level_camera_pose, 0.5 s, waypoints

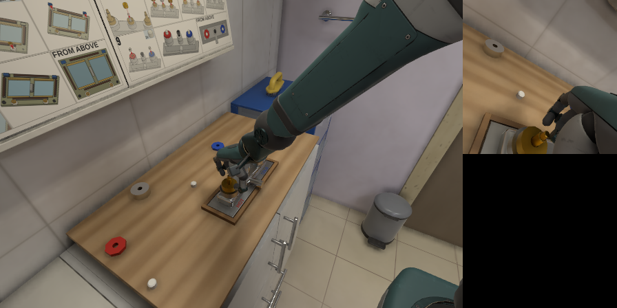R -12 428 441, -4 100 -3, -58 0 82, 29, tips 16 17 107, 16 78 108, 6 43 75. Base. Camera 553, -1 61 80, 100 2 0
R497607360496600497442500582029t500500500i500500500m500500500 B500500500

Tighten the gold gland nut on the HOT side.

R497609360496600497443500582029t501500500
